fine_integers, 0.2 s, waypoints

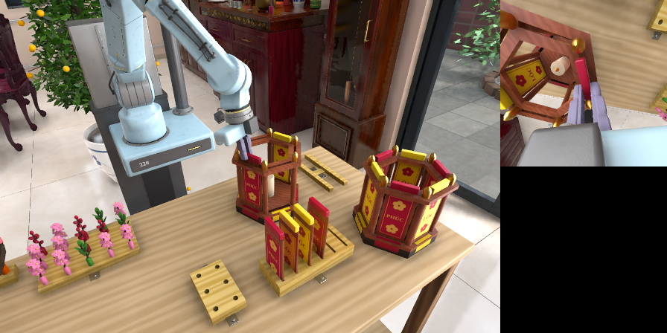R 524 166 208, 19 8 -98, 39 -92 0, 10. Camera 1103 -141 615, -72 39 -57, 50 87 -4
52385,16632,20841,-30247,-6095,-3172,958

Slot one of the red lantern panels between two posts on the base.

52386,16633,20041,-30253,-6108,-3182,0
